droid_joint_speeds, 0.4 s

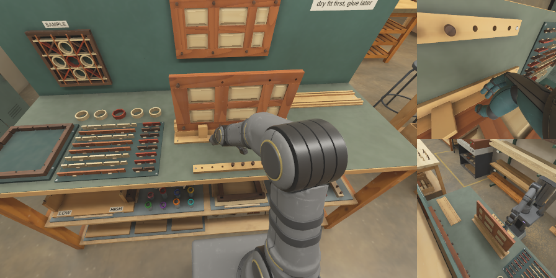R joints -6 17 3 121 9 -2 -117, 548 47 923, 77 -45 -44, 12 79 -60, 23, tips 13 22 104, 20 58 105, 5 58 105. Torso joints 523. Base. Head -5 48. Camera 18 152 1493, 67 -6 -74, -9 -100 0

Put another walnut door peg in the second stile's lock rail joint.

[0.31, -0.11, -0.01, -0.16, 0.78, 0.99, 0.23, 0.71, 0.000, 0.000, 0.000, 0.000, 0.000, 0.000, 0.000, 0.000, 0.000, 0.000, 0.000, 0.000, 0.000, 0.00, 0.00]
